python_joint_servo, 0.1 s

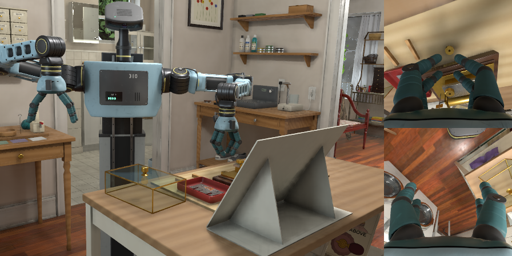R joints 113 56 -97 106 -74 98 144, 447 -235 241, 0 0 -100, 7 100 0, 112, tips 19 -66 131, 19 66 131, -19 66 131, -19 -66 131. L joints 64 86 -66 121 -93 89 138, 387 362 105, 1 1 -100, -23 97 0, 22, tips 19 19 131, 19 -19 131, -19 -19 131, -19 19 131. Torso joints 677. Base. Camera 1703 -63 435, -96 21 -18, 21 98 3
right.servo_j([1.975, 0.985, -1.692, 1.856, -1.295, 1.714, 2.518])
right.gripper.move(0.112)
right.move_thumb(0.019, -0.066, 0.131)
right.move_index(0.019, 0.066, 0.131)
right.move_middle(-0.019, 0.066, 0.131)
right.move_ring(-0.019, -0.066, 0.131)
left.servo_j([1.110, 1.499, -1.157, 2.104, -1.632, 1.545, 2.405])
left.gripper.move(0.022)
left.move_thumb(0.019, 0.019, 0.131)
left.move_index(0.019, -0.019, 0.131)
left.move_middle(-0.019, -0.019, 0.131)
left.move_ring(-0.019, 0.019, 0.131)
torso.move(0.677)
base.move(0.000, 0.000, 0.000)

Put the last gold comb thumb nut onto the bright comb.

left.servo_j([1.029, 1.496, -1.210, 2.099, -1.697, 1.433, 2.708])
left.move_index(0.019, -0.019, 0.130)
